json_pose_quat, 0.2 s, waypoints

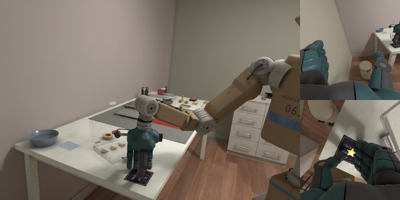R 599 -309 38, 3 0 -100, -31 -95 -1, 30, tips 0 -28 180, 43 28 183, 14 28 183, -14 28 183, -43 28 183. L 624 268 261, 77 -63 -10, -64 -73 -24, 156, tips 0 97 180, 43 -93 183, 14 -93 183, -14 -93 183, -43 -93 183. Camera 898 347 510, -43 -87 -24, -90 42 7
{"right": {"position": [0.599, -0.309, 0.038], "rotation": [0.003, -0.988, 0.155, -0.016], "gripper": 0.030, "thumb": [0.000, -0.028, 0.180], "index": [0.043, 0.028, 0.183], "middle": [0.014, 0.028, 0.183], "ring": [-0.014, 0.028, 0.183], "little": [-0.043, 0.028, 0.183]}, "left": {"position": [0.624, 0.268, 0.261], "rotation": [0.147, 0.662, -0.334, 0.654], "gripper": 0.156, "thumb": [0.000, 0.097, 0.180], "index": [0.043, -0.093, 0.183], "middle": [0.014, -0.093, 0.183], "ring": [-0.014, -0.093, 0.183], "little": [-0.043, -0.093, 0.183]}}

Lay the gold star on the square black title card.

{"right": {"position": [0.597, -0.310, 0.060], "rotation": [0.006, -0.986, 0.154, -0.065], "gripper": 0.048, "thumb": [0.000, -0.039, 0.180], "index": [0.043, 0.035, 0.183], "middle": [0.014, 0.035, 0.183], "ring": [-0.014, 0.035, 0.183], "little": [-0.043, 0.035, 0.183]}, "left": {"position": [0.624, 0.269, 0.260], "rotation": [0.146, 0.662, -0.335, 0.654]}}
